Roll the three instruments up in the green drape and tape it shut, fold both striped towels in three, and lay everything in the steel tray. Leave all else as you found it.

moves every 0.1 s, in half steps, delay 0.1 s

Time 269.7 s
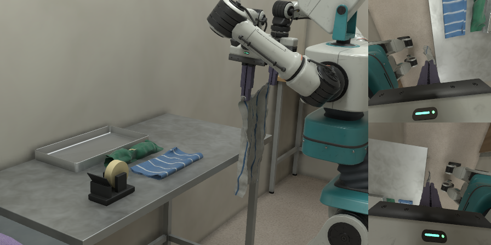C516 R583596716494600500583505445002e646532763 L553601673498600506417495556003e528529599

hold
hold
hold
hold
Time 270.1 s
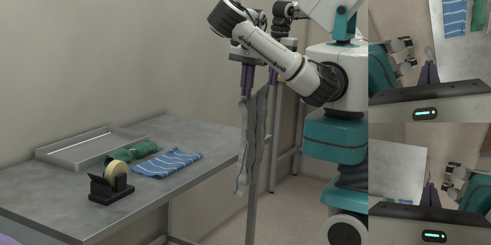C516 R583596716494600500583505445002e646532763 L553601673498600506417495556003e528529599

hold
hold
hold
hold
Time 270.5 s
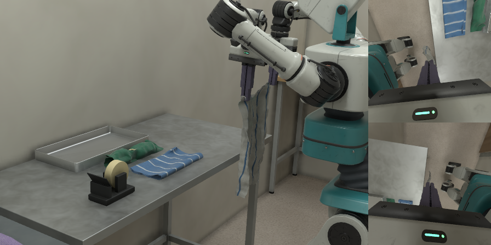C516 R583596716494600500583505445002e646532763 L553601673498600506417495556003e528529599

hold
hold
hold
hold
